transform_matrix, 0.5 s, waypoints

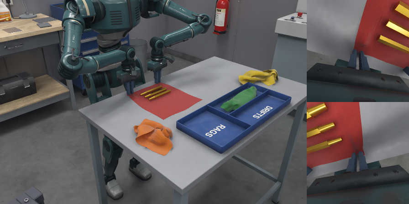R 242 -92 13, -1 2 -100, -10 -99 -2, 9. L 242 97 13, 1 0 -100, 13 -99 0, 9. Base. Camera 1268 -837 665, -65 57 -49, 67 75 -2
right matrix: 0.994 -0.105 -0.012 0.242 -0.105 -0.994 0.018 -0.092 -0.014 -0.016 -1.000 0.013; gripper: 0.009
left matrix: 0.991 0.131 0.012 0.242 0.131 -0.991 -0.003 0.097 0.012 0.005 -1.000 0.013; gripper: 0.009
base: 0.000 0.000 0.000

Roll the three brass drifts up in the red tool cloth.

right matrix: 0.994 -0.104 -0.015 0.241 -0.104 -0.994 0.015 -0.090 -0.016 -0.013 -1.000 0.010; gripper: 0.007
left matrix: 0.991 0.132 0.010 0.242 0.132 -0.991 0.001 0.096 0.010 0.001 -1.000 0.010; gripper: 0.006
